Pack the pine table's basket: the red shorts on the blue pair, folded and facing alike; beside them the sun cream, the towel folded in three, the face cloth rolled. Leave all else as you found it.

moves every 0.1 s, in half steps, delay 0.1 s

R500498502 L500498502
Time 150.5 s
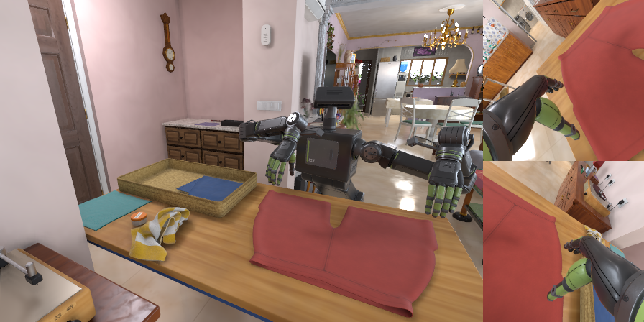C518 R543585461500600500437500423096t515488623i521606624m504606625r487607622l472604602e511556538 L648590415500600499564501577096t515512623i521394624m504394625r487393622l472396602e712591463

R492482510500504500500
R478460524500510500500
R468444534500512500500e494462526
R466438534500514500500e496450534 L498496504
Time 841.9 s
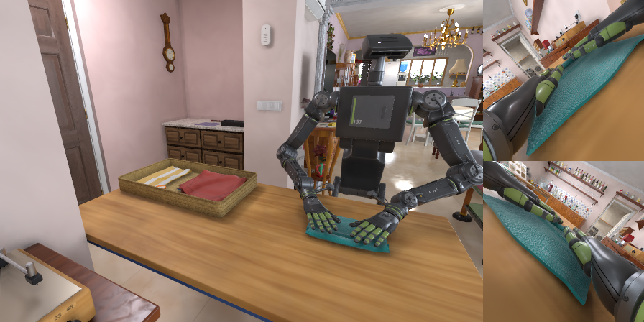C518 R577633438510588453498453412033t555604574i527647593m504656599r482649593l460623585e563590556 L606633423456588481571547552029t556395573i527356597m505347602r482352593l460378586e717586462

hold
hold
R500486498 Lr500502502
R496476494 Lr500502502
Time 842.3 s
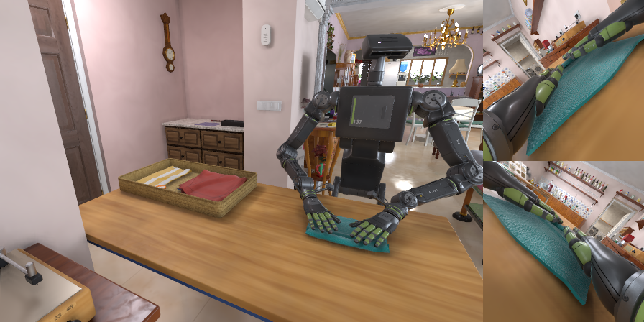C518 R577633438510588453498453412033t555604574i527647593m504656599r482649593l460623585e563590556 L606633423456588481571547552029t556395573i527356597m505347602r482353594l460378586e717586462

R490480484
R488490478502500498500
R486494474504500498500 Lr500501501
R484496476504498498500
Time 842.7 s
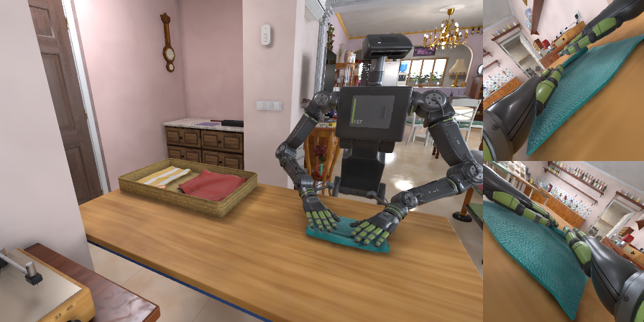C518 R575629435511588453497453412033t555604574i527647593m504656599r482649593l460623585e561588553 L606633423456588481571547552029t556395573i527356597m505347602r482354596l460378586e717586462

R490508484
R494520494 Lr500501501
R500524498
R500522498 L502496502
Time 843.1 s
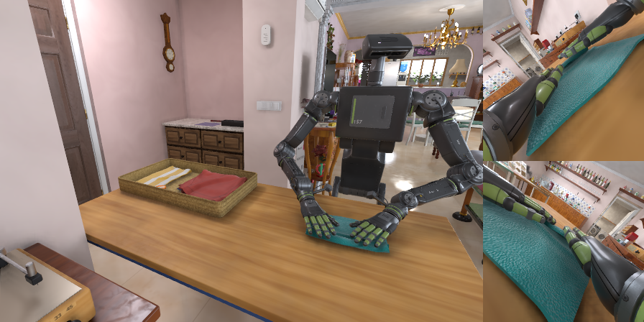C518 R573632431512588455498455411033t555604574i527647593m504656599r482649593l460623585e558585548 L605633423456588481571547552029t556395573i527356597m505347602r482355597l460378586e717586462

R500514500 L500486498r500501501
L496478492
L494480486
Rl500500499 L492488482502500500500r500501501
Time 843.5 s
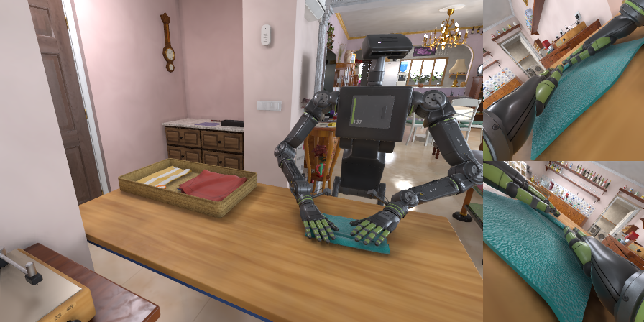C518 R572635430512588455498455411033t555604574i527647593m504656599r482649593l460623585e559585547 L605630422456588481571547552029t556395573i527356597m505347602r482356598l460378586e717585460

L492492480504502500500
L492494482504502500500
Rl499501499 L496506486r500501501
Rl499501499 L498520494
